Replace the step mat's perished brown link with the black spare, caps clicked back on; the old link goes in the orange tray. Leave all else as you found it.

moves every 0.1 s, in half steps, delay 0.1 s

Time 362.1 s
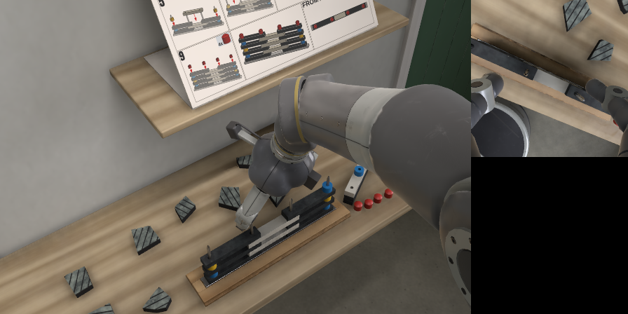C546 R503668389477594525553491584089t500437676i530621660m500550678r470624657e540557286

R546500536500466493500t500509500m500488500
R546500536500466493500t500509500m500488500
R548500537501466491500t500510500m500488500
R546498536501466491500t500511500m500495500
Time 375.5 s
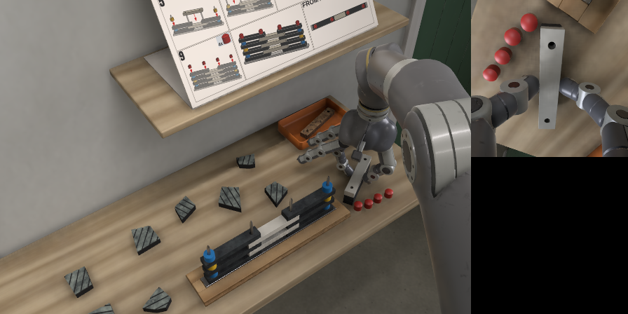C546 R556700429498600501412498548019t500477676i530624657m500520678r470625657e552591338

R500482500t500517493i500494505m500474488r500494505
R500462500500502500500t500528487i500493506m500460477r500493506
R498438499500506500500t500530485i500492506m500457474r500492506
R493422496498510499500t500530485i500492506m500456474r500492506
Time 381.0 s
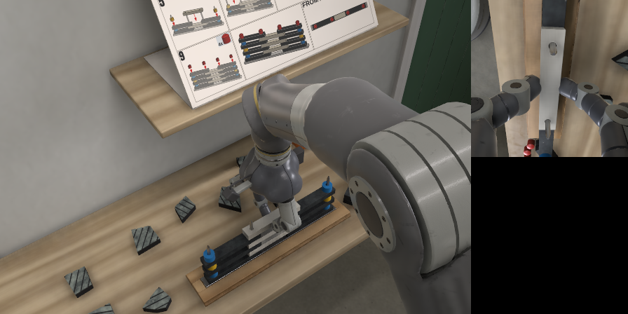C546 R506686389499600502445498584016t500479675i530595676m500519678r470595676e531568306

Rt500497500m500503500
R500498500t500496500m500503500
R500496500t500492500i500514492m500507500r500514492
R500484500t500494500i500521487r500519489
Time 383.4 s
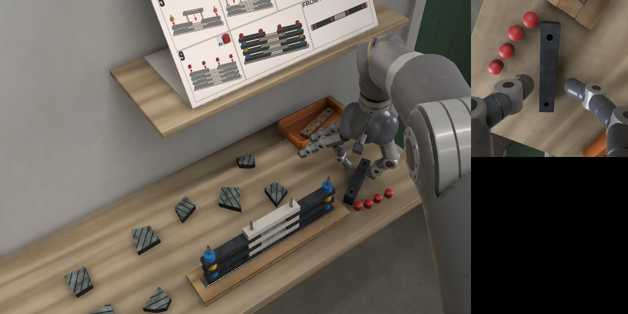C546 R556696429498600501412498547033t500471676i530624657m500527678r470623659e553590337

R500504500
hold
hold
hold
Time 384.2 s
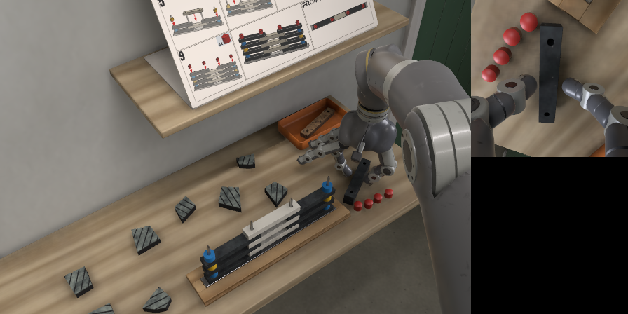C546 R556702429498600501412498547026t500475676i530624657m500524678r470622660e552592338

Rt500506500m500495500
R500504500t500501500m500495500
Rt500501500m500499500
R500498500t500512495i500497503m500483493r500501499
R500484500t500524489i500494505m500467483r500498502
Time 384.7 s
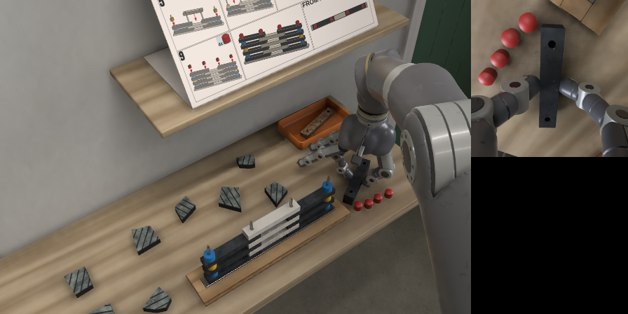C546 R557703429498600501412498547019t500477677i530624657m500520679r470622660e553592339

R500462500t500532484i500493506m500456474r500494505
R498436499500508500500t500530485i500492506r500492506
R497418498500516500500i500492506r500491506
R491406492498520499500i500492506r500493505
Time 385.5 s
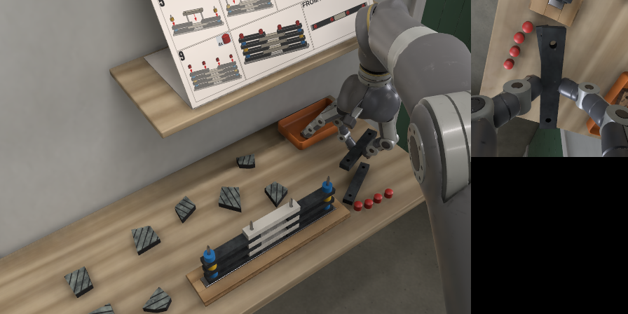C546 R552675425498600502422497563015t500481675i530608669m500519677r470606671e549581328

R427486437498522499500i500492504r500496502
R422500433498522499500
R422502436498522499500i500495502r500497501
R436510445500520500500t500528486i500496502r500497501
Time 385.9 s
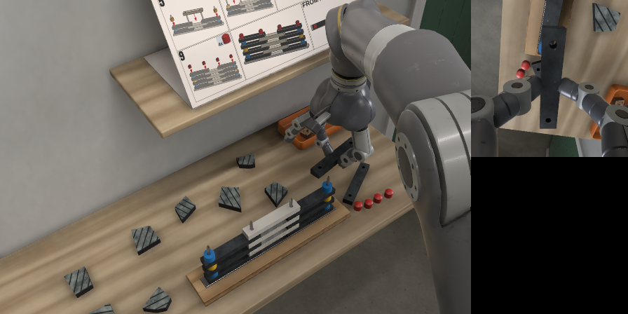C546 R537669412499600502435498576015t500481675i530598675m500519677r470600674e542571316

R451520458499516502500
R472524477497510501500r500496501
R490522493498504499500
R498514499499502502500
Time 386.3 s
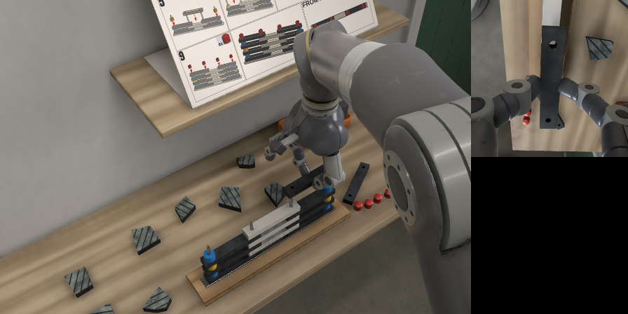C546 R526673403499600502445498583015t500481675i530595676m500519677r470597675e538568310

hold
hold
hold
hold
R504500498
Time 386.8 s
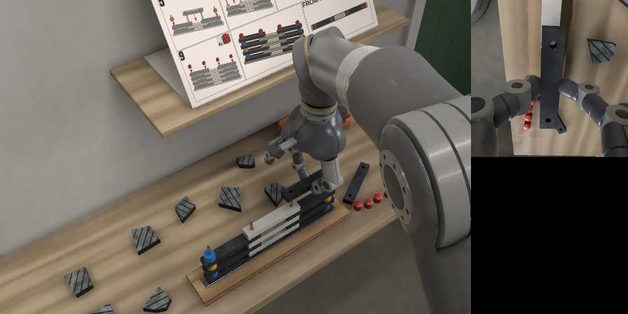C546 R525675403499600501445498584015t500481675i530594677m500519677r470594676e538569311

R502504497
R501506498
R500510500
R500510500
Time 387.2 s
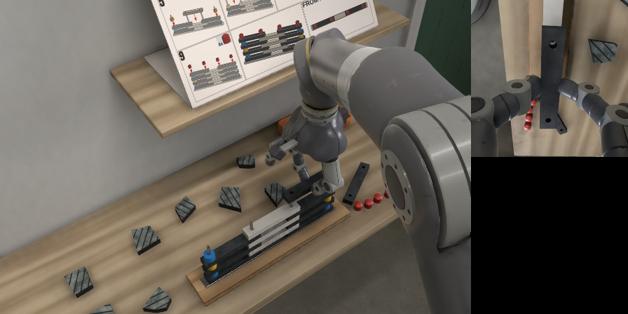C546 R526676402498600501445498584015t500481675i530594677m500519677r470595676e538569311

R500510500
R500508500501500498500
R503508499
R501508498
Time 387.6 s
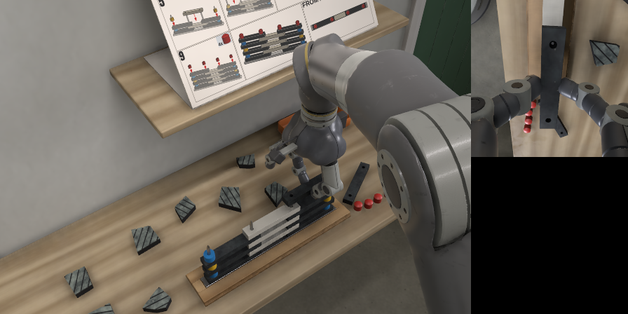C546 R526678402499600502445498584015t500481675i530594677m500519677r470595676e537569311

R500510500
R500510500
R500508500
R500508500
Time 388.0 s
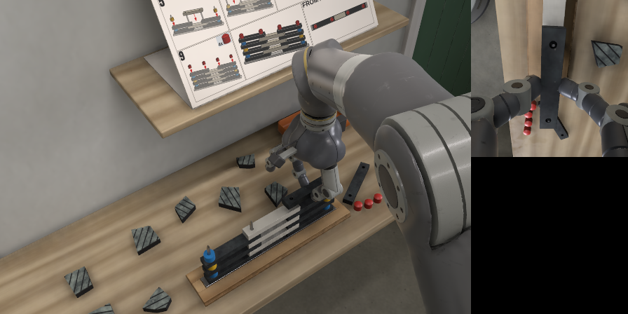C546 R526680402499600502445498584015t500481675i530594677m500519677r470595676e537570312

R500510500
R500510500
R500506500
hold
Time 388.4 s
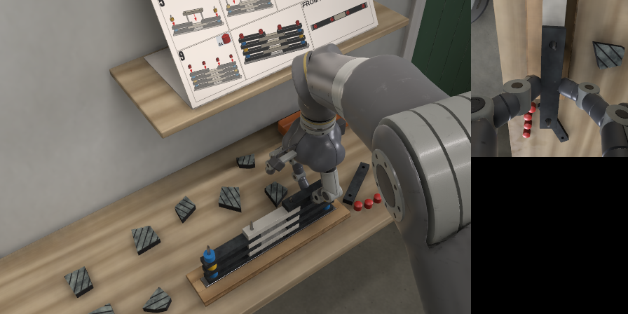C546 R526682402499600502445498584015t500481675i530594677m500519677r470595676e537570313

hold
Rt500515494m500476490
Rt500501500m500499500
Rt500498500m500501500
R500500500t500497500m500502500
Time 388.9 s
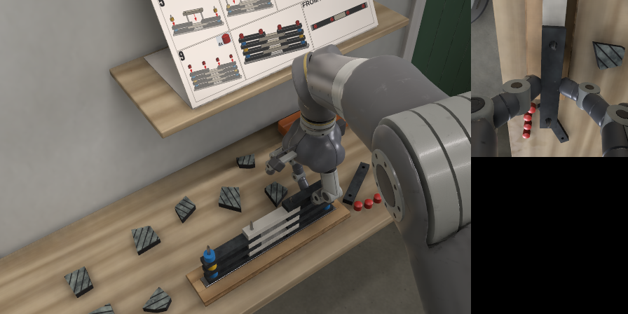C546 R526682402499600502445498584017t500480676i530594677m500520678r470595676e537570313

R500498500t500497500m500503500
R500496500t500493500i500509496m500506500r500509496
R500484500t500493500i500517491m500506500r500516492
R502470501i500523486m500504500r500521488
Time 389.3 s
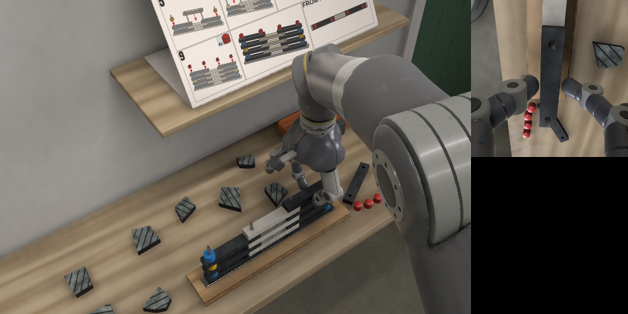C546 R526682402499600502445498584027t500475676i530599675m500525678r470599674e537570313

R510454507500496500500i500519486r500519488
R521448516500492500500i500512490r500514490
R543466536500486500500i500508493r500509493
R565494558500478500500
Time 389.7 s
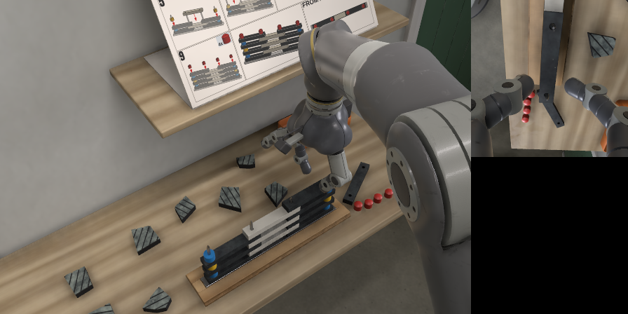C546 R529672405499600502442497581034t500471676i530620660m500527678r470621660e539568311

R574514566497476501500r500502498
R573522563499476502500i500502499
R569536558500474500500r500501499
R564550552501474498500r500503497
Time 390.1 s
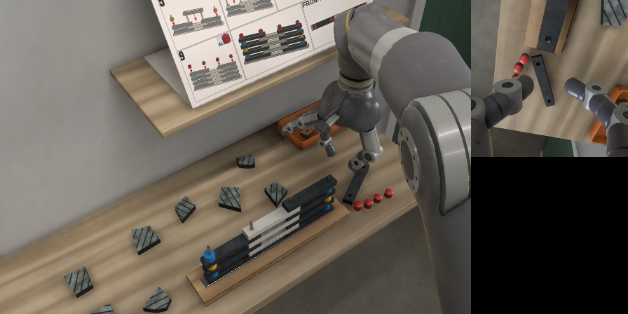C546 R545675419498600501427498569034t500470676i530625657m500527678r470622659e545576323

R552568544503476499500
R540578534502476501500
R524576521502478501500e509538533
R512568511503484499500
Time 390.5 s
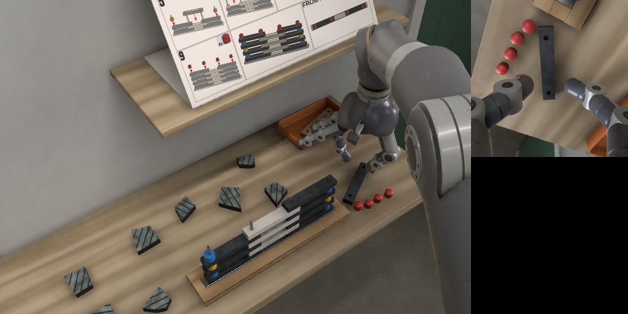C546 R556691428498600500415498553034t500470676i530625657m500527678r470622659e552587334

R503548502503490499500
R500530500
R500514500
hold
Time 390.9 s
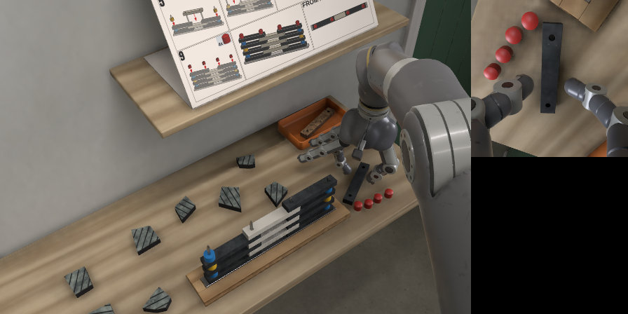C546 R557700429498600501412498548034t500470676i530625657m500527678r470622659e552591338

hold
R500498500500498500500
hold
hold
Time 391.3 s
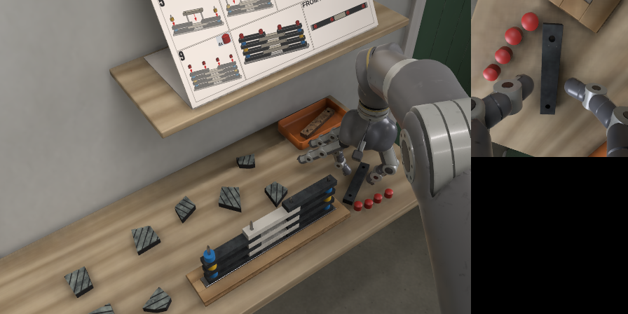C546 R557700429498600501412498547034t500470676i530625657m500527678r470622659e552591338

R499516502t500504500m500496500r500503497
R497532501m500495500
R497530501t500504500m500495500
R500518500t500504500m500495500r500503497
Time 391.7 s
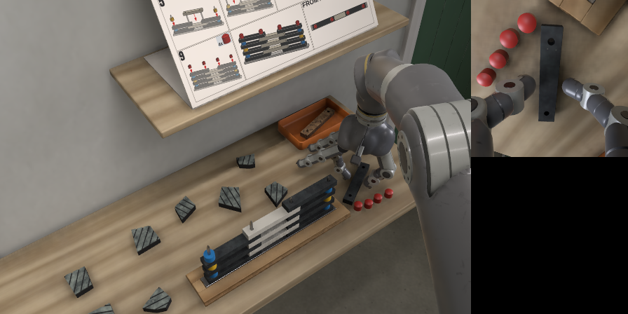C546 R556705429498600500412498547027t500473676i530625657m500524678r470622660e552593339

Rt500504500m500495500
Rt500504500m500495500
Rt500504500m500495500
Rt500499500m500499500
Rt500503499i500499501m500494498r500503498
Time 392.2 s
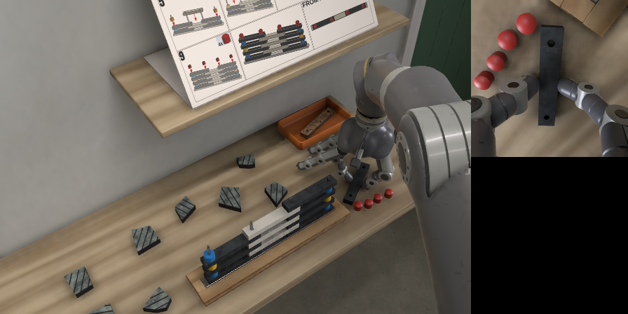C546 R556706429498600501412498547019t500477676i530625657m500519679r470621660e552594340

Rt500506497i500495504m500489495r500499501
Rt500509497i500491507m500485494r500494505
Rt500509497i500492507r500492506
Rt500509497i500492506m500487495r500491507
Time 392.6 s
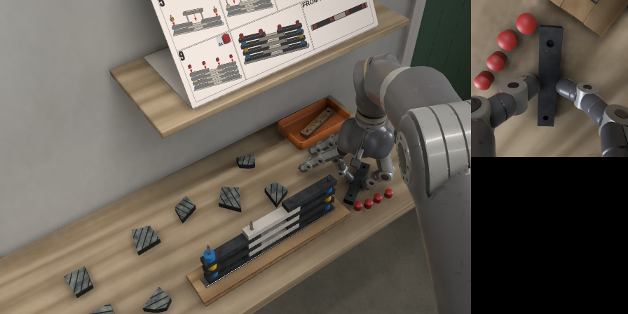C546 R556706429498600501412498547017t500477675i530618662m500517677r470619662e552594340

R497500501i500492506r500492505
R498484499i500492505r500492505
R500462500i500492505r500492505
R500434500500504500500i500492505r500492505
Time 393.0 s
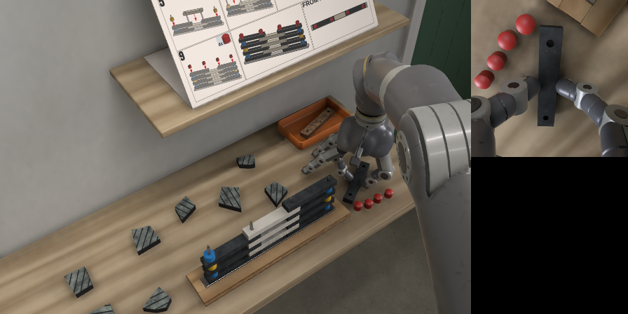C546 R556704429498600501412498547017t500477675i530609669m500517677r470608669e552593339

R497414498500510500500i500492505r500492504
R488402492500512500500
R481400485500512500500
R468406476500514500500r500495502
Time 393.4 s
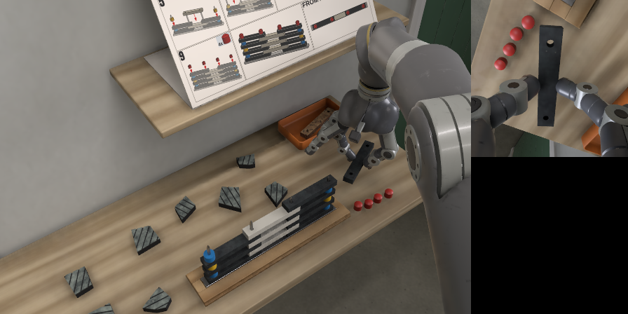C546 R554684428498600502415498553017t500477675i530601674m500517677r470599674e551586334

R454416464498514499500
R437436453498514499500
R426460446498514499500
R417482440497512501500
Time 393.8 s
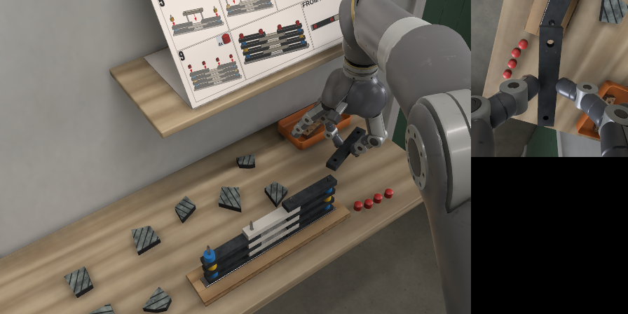C546 R543668419498600502422497562017t500477675i530600675m500517677r470595676e547576323

R416494439497512501500
R417498437498514499500
R415498436500514500500e467478452
R415500436499512502500
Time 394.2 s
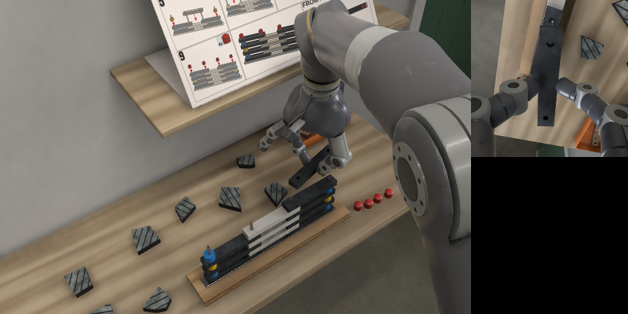C546 R524666405499600502429498570017t500477675i530600675m500517677r470595676e541569312

R414500438499512502500
R416500439500514500500
R415500436498514499500
R415504436497512501500
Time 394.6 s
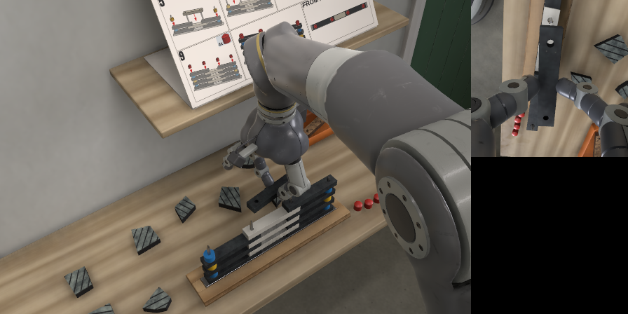C546 R505666391499600502436498577017t500477675i530600675m500517677r470595676e535564302

R419510441499512502500
R432522450500510500500
R447530460500508500500
R470530477499506502500
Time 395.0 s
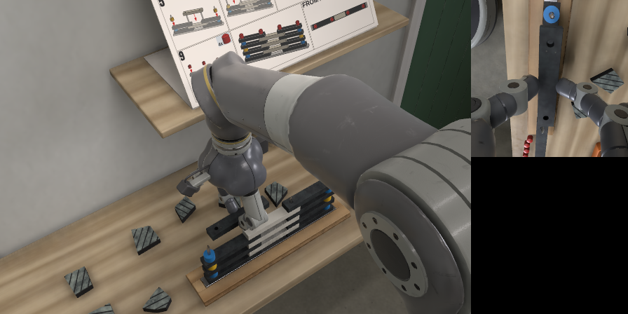C546 R489670379499600502443498582017t500477675i530600675m500517677r470595676e531563296

R488524489
R497514498
R500504500500500500500
hold
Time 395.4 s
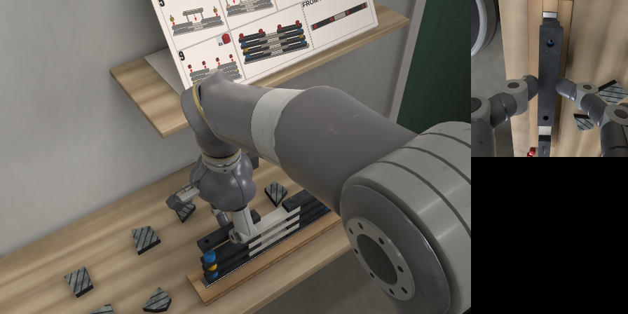C546 R486675377499600501445498584017t500477675i530600675m500517677r470595676e528564296

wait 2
R499500502
R501502503
R501506503
R500508500
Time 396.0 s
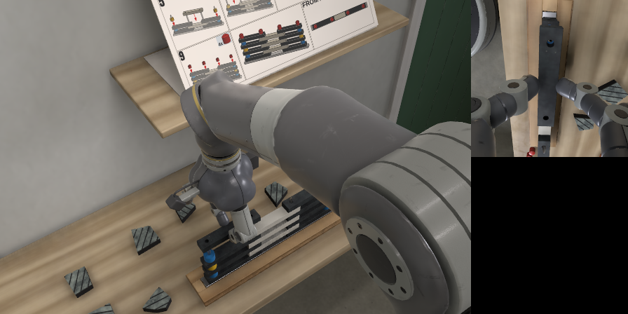C546 R486675377499600501445498584017t500477675i530600675m500517677r470595676e528564296

R498510499
R500510500
R500510500
R501510498
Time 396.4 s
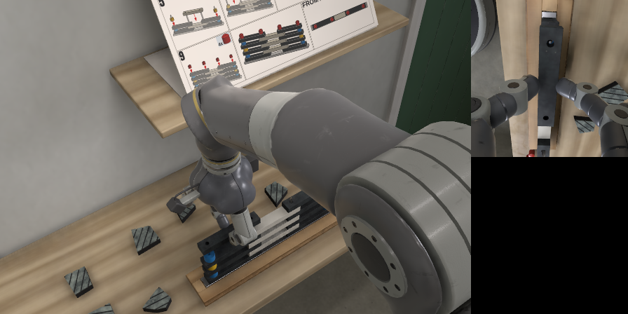C546 R486677377499600501445498584017t500477675i530600675m500517677r470595676e528565297

R501510498
R500510500
R500510500
R500510500
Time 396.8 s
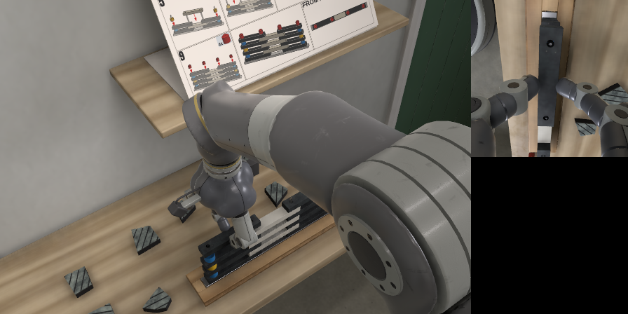C546 R486679377499600502445498584017t500477675i530600675m500517677r470595676e527565298

R500510500
R500510500
R500506500
hold
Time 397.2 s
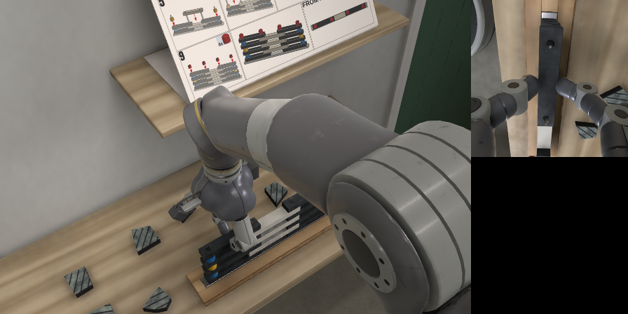C546 R485682377499600501445498584017t500477675i530600675m500517677r470595676e527566299

hold
Rt500507498m500491497
R501498498t500502499m500497499
Rt500499500m500501500
Rt500498500m500502500
Rt500496500m500503500
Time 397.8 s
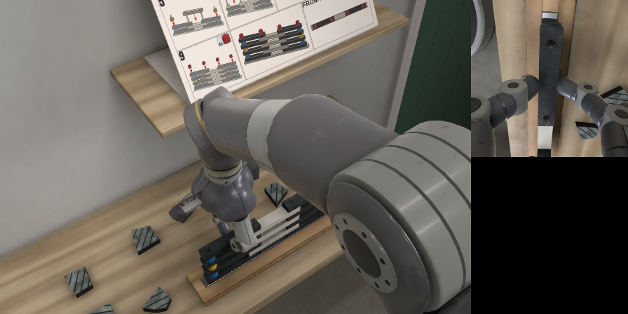C546 R486682377499600501445498584019t500477675i530600675m500519678r470595676e527566298

R499496502m500503500
R500482500t500497500
R503468502t500499500i500512493m500504500r500514493
R514452507i500514491r500520489
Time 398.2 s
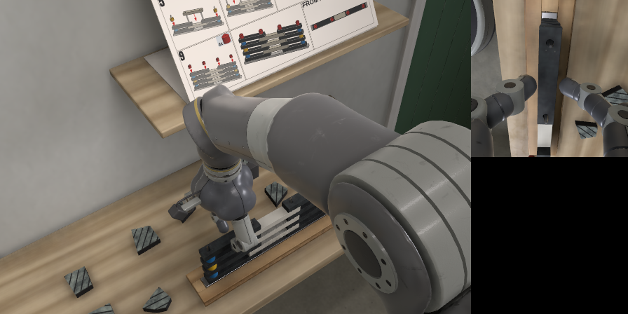C546 R485680377499600501445498584025t500473675i530600675m500522678r470595676e527565298

R529444514i500513491m500503500r500522486
R558458529r500515489
R585482542t500500501i500515488r500511491
R596496550
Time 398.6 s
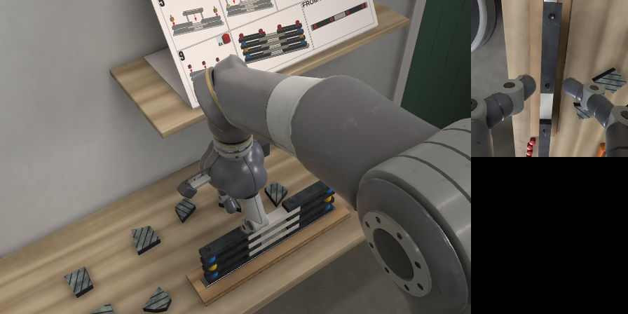C546 R493669380499600502445498584029t500473675i530610669m500525678r470617663e532563296

R596498550i500513489r500504497
R596500547i500505496r500502498e516506523
R596500547i500502498r500501499
R595500549
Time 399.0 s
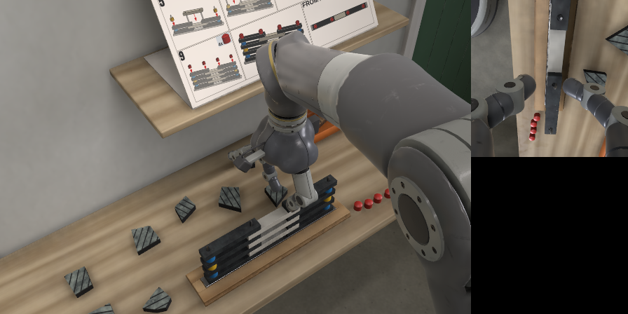C546 R514669391498600501445498584030t500473676i530623659m500525678r470624657e537563301

R595502549
R595506549
R593514548
R585536542
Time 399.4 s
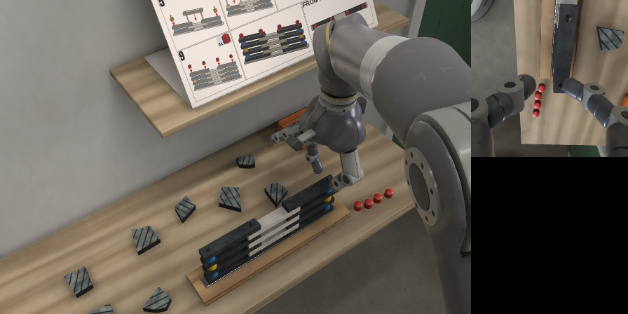C546 R535669402499600501445498584029t500473676i530625657m500525678r470624657e542566309

R575560536
R556580528
R535592519
R518588509
